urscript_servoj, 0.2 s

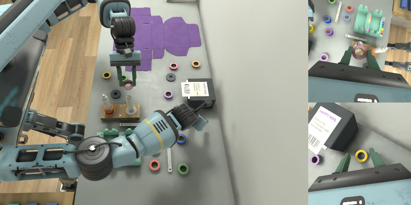R joints 117 3 -102 39 -75 45 -13, 754 -3 50, 40 41 -82, 71 -71 0, 58. L joints 129 47 -91 114 -69 60 -27, 470 87 179, 1 -57 -82, -100 -1 -1, 41. Torso joints 350. Base. Camera 574 -431 882, 0 52 -85, 100 -1 -1
servoj([2.0436, 0.0543, -1.7720, 0.6775, -1.3109, 0.7861, -0.2354]) # right
rq_move(121) # right
servoj([2.2466, 0.8218, -1.5847, 1.9838, -1.1991, 1.0556, -0.4659]) # left
rq_move(160) # left
set_torso([0.350])
set_base([0.000, 0.000, 0.0000])

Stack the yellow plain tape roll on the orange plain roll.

servoj([2.0027, 0.0384, -1.7702, 0.6427, -1.3156, 0.7612, -0.2607]) # right
servoj([2.2419, 0.7607, -1.5889, 1.9736, -1.2312, 1.0318, -0.4145]) # left
rq_move(171) # left
